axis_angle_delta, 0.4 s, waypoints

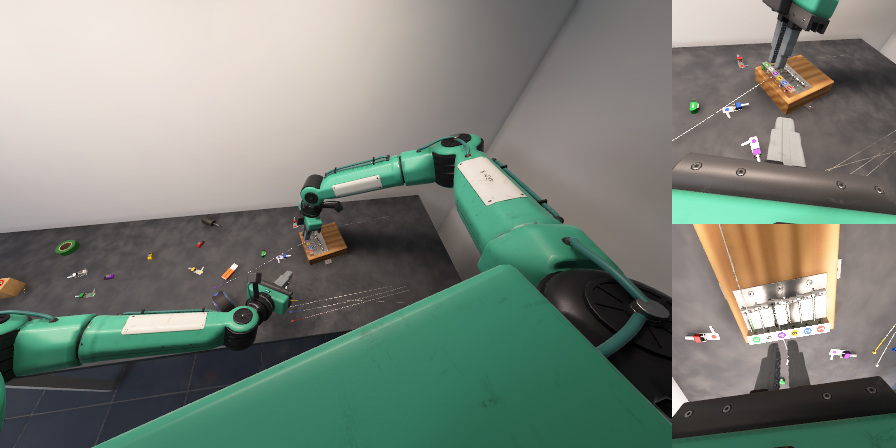R 601 -106 92, 0 23 -97, -100 1 0, 10. L 460 -7 114, 65 -60 -47, -68 -73 0, 0. Base. Head -22 51. Camera 126 -29 749, 57 -23 -78, -38 -93 0

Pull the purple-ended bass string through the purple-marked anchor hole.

right position: 0.0 -2.1 -1.0; rotation: 1.00 -0.02 0.00 15.3
left position: 0.0 0.0 0.0; rotation: 0.10 -0.99 0.05 0.1
base: 0.0 0.0 0.0
